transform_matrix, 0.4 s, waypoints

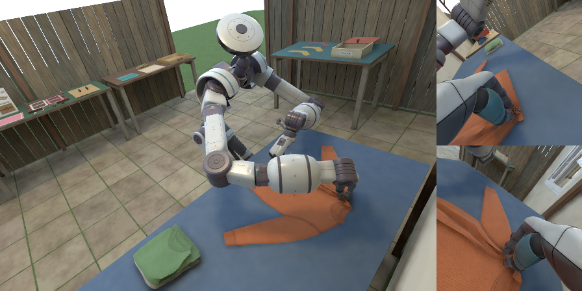R 760 -323 22, 0 0 -100, 25 97 0, 0, tips 22 44 154, 33 65 155, 5 63 155. L 441 -244 21, 0 0 -100, 25 97 0, 0, tips 20 -45 154, 28 -65 155, 6 -64 154. Base. Camera 788 -1140 828, -52 65 -56, 83 54 -15
right matrix: -0.967 0.254 0.002 0.760 0.254 0.967 0.005 -0.323 -0.001 0.005 -1.000 0.022; gripper: 0.000; thumb: 0.022 0.044 0.154; index: 0.033 0.065 0.155; middle: 0.005 0.063 0.155
left matrix: -0.969 0.249 0.001 0.441 0.249 0.969 -0.004 -0.244 -0.002 -0.004 -1.000 0.021; gripper: 0.000; thumb: 0.020 -0.045 0.154; index: 0.028 -0.065 0.155; middle: 0.006 -0.064 0.154
base: 0.000 0.000 0.000

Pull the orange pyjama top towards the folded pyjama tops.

right matrix: -0.967 0.253 -0.001 0.761 0.253 0.967 0.005 -0.323 0.002 0.005 -1.000 0.023; thumb: 0.025 0.077 0.141; index: 0.029 0.046 0.146; middle: 0.007 0.052 0.149
left matrix: -0.969 0.248 0.000 0.442 0.248 0.969 -0.003 -0.244 -0.001 -0.003 -1.000 0.023; thumb: 0.025 -0.078 0.141; index: 0.029 -0.042 0.146; middle: 0.007 -0.056 0.150
